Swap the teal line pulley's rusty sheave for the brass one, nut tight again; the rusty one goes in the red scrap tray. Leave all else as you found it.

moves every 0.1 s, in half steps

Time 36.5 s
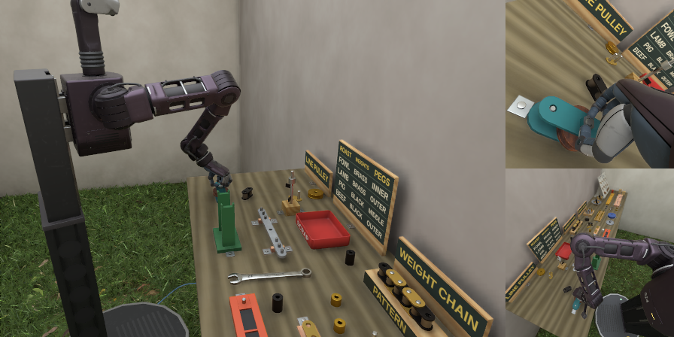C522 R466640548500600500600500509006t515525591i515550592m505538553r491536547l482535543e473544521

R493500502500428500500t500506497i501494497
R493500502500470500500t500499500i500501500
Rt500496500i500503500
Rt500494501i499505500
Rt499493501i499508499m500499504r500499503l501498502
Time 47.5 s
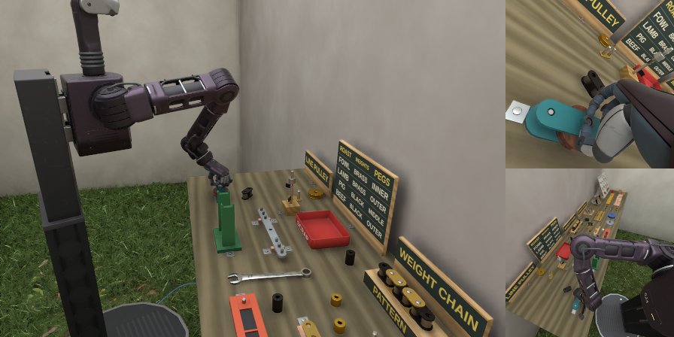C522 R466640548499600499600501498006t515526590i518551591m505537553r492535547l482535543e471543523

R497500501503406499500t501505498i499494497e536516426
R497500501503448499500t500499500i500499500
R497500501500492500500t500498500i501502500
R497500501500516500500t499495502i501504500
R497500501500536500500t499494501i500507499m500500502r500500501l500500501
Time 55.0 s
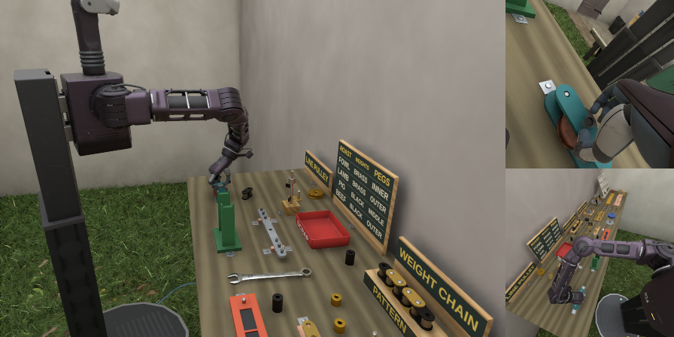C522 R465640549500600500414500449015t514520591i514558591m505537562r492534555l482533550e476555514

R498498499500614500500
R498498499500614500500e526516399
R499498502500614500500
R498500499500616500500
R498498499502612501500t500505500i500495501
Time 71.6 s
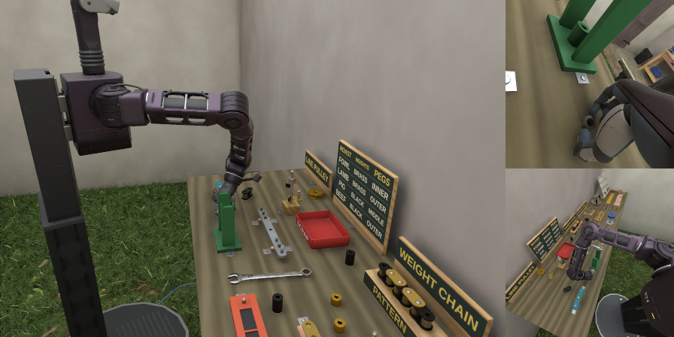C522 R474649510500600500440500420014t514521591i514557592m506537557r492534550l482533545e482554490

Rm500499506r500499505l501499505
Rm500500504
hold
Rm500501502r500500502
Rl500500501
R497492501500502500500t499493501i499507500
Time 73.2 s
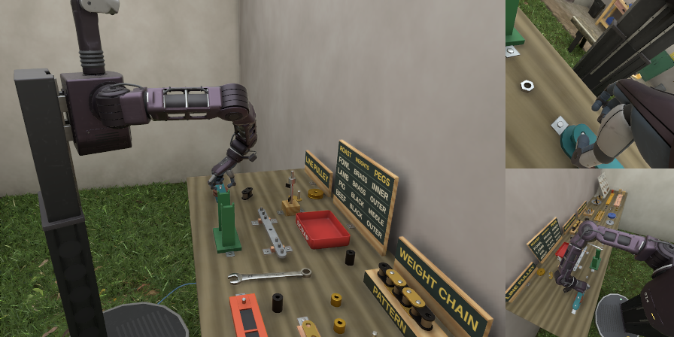C522 R468635537499600499407499463024t513514590i513565592m506537562r491534555l482533550e481550497

R478504594500536500500
R484514569502526501500e490518543
R489526541502516501500
R495534517
R496536505
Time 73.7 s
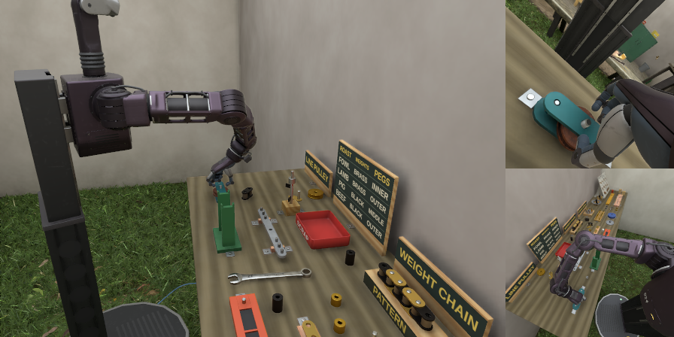C522 R466640549498600499402498479024t513514590i513565592m506537562r491534555l482533550e479555506

R497528501
R497516501
R497504501
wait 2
Rt501511500i501489500
Rt501505500i501495499m500500499r500500499l500500499
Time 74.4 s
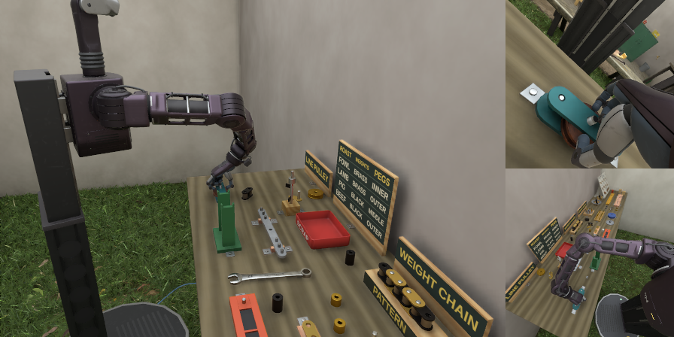C522 R466643549498600500402498479022t513515590i514563591m506537562r491534555l482533550e478558507

Rt501509498i502491497m500500497r500500498l500500498
R498502499t501512496i502489495
R498498499m500500497r500500497l501500498
R496490499t501512497i501488496m500500497l501501498
R496478499r500500498
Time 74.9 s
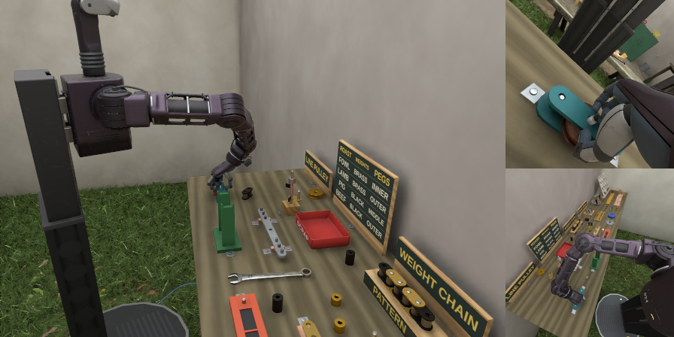C522 R466643549498600500402498479016t514520590i514560591m506537559r491533552l482533547e478558507

R497466501i502487495m500500497r500500498l500500498
R498460493r500500498l500500498
R502458482
R505466459t501512496m500500498r500501498l500501498
R510480436
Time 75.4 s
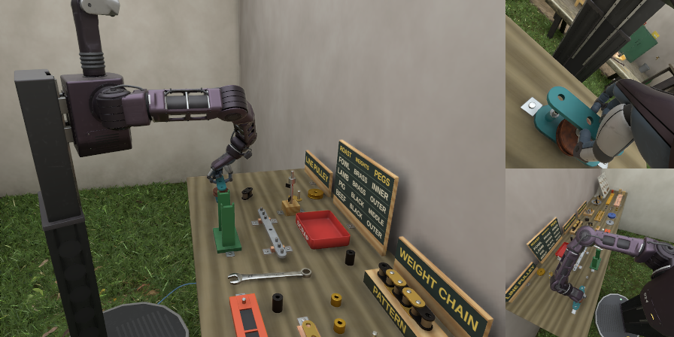C522 R466634545499600500402499479016t514520590i514559591m506537555r492534550l482534545e480551502

R515494414501500498500
R517500407m500501498r500501498l500501499
R518500405e505502411
R516500404
R515502408
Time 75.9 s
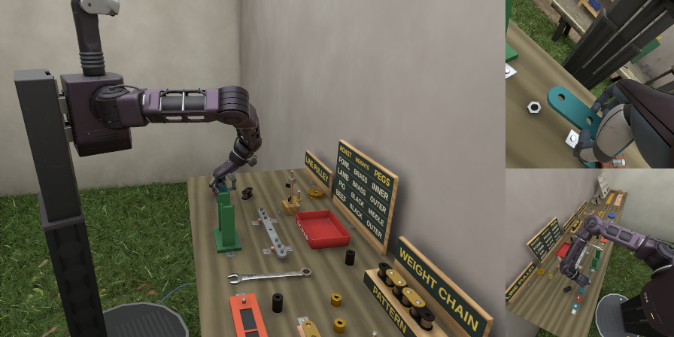C522 R471634523499600501402499479016t514520590i514560591m506538553r492535547l481535543e482549482

R515504414
R511512434
R505522464
R500524487
hold
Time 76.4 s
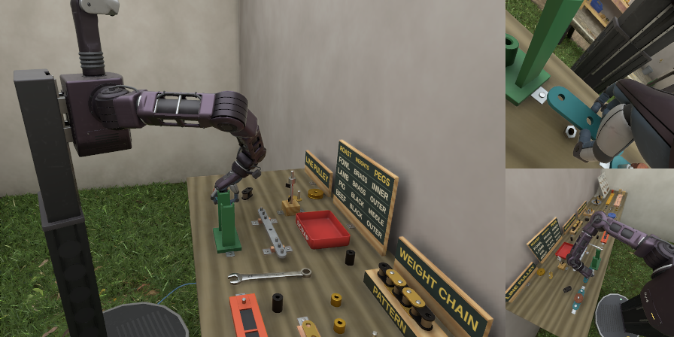C522 R473638510499600500402499479016t514520590i514560591m506538553r492535547l481535543e481551471

hold
hold
hold
R499508504498500499500
R499520504495500503500
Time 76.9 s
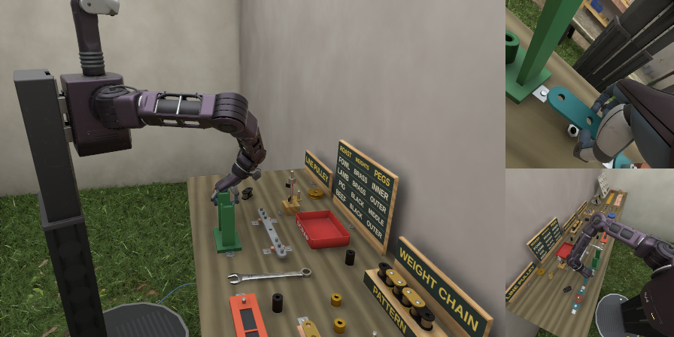C522 R474640510499600500402499478016t514520590i514560591m506538553r492535547l481535543e481551472

R498530506492500504500
R499532504492500504500
R499526502
R499520502
R497514501
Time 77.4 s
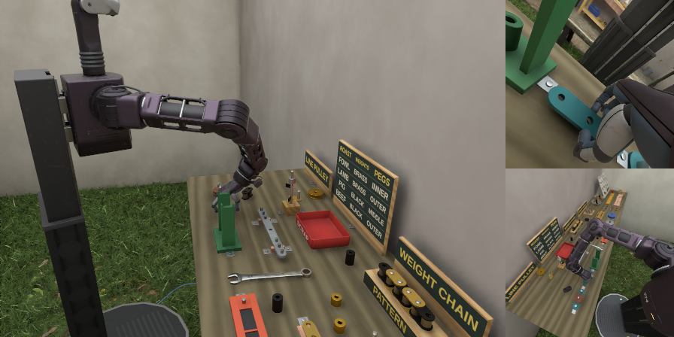C522 R474646511497600496402496479016t514520590i514559591m506538553r492535547l481535543e481557477

R497514501t501509497i502490496r500501500
Rt500503499i500496499
Rt500499500i500501500r500499500
R498500499t499497500i499503500r500499500
Rt499495500i499505500
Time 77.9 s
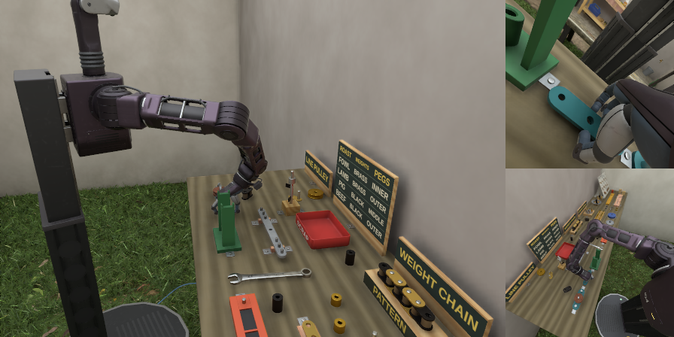C522 R474648511497600496402496479019t513518590i514562591m506538553r492535547l482535543e481558478

Rt499493500i499505500m500499504r500500503l500499503
Rt500495500m500498506r500499503
Rt500498500i500501500m500499507r500499506l500499503
Rm500500505
Rm500500504l501498503
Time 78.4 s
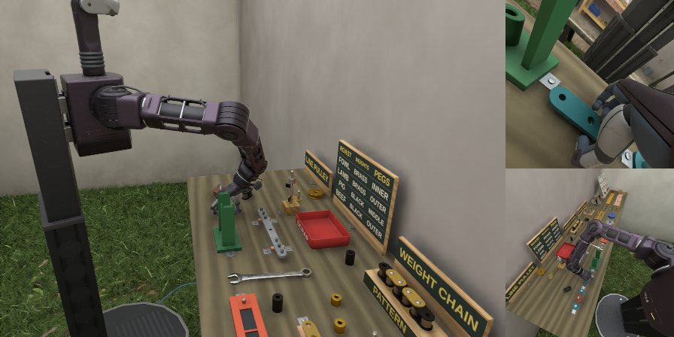C522 R474648510497600496402496479026t513513590i513566592m506537560r492533553l481534547e481558478

Rr500500502
hold
Rr500500502l500500501
hold
R497490501l500500501
R497474501
R497452501506506500500l500500501
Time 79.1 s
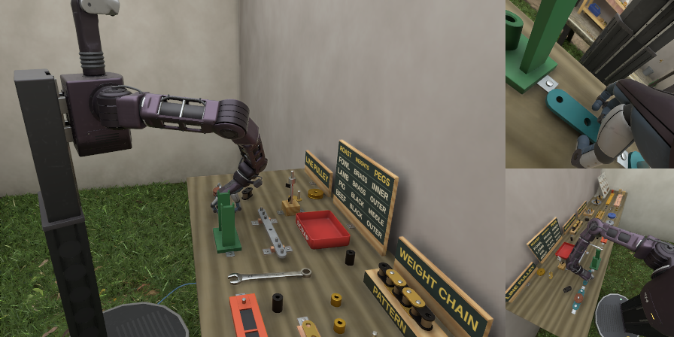C522 R474645511497600496402496479025t513513590i513566592m506536562r492533556l482532550e481557477

R496430501515514499500
R494428511524522497500t500492505i499511507e486472420
R490444530528526498500t500488511i499517513e485492430
R486468550530528499500t500485513i500513512e487512450
R481486565530528499500t500489509
